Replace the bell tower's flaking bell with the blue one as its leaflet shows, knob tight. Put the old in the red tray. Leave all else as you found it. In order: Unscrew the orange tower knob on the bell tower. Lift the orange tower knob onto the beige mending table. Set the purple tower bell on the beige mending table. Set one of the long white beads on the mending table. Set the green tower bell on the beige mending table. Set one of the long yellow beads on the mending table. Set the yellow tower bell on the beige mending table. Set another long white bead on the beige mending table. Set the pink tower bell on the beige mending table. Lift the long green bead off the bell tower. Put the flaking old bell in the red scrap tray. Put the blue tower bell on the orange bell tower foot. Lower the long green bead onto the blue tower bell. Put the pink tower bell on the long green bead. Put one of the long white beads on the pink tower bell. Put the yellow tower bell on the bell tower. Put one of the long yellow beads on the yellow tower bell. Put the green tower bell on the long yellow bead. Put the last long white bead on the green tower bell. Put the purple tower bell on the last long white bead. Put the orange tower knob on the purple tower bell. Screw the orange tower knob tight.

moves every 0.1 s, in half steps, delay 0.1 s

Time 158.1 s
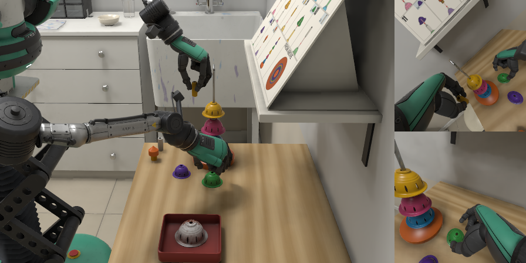C528 R505651496501590544600501496033t515514624i515580625m506543574r490540566l479539559e413591426 L494612537500600500402500518007t515466624i524444626m506442626r490458556l478458551e436536616

L521406479502512501500e495470488
L521404479500510500500e496470483
L523414477500510500500e500476479
L532434469500508500500
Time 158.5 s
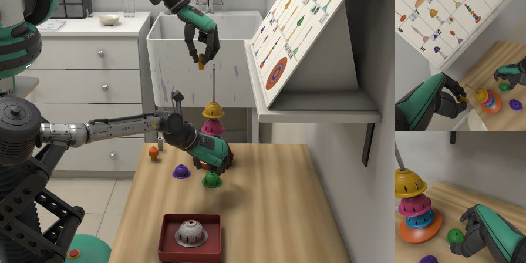C528 R505651496501590544600500496035t515512625i515582625m506543574r490540566l479539560e413591426 L499591532500600500403500526007t515466624i524444626m506442626r490458556l478458551e434530613

L536464465
L526496473
R500500500 L515514486
L505512497
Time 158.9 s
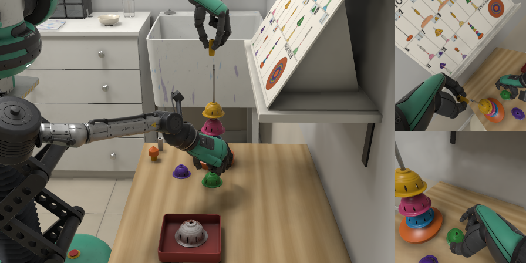C528 R505651496501590544600500496035t515512625i515582625m506543574r490540566l479539560e412591426 L506582526499600500404499530007t515466624i524444626m506442626r490458556l478458551e437528605

L500504500
hold
hold
L501508498
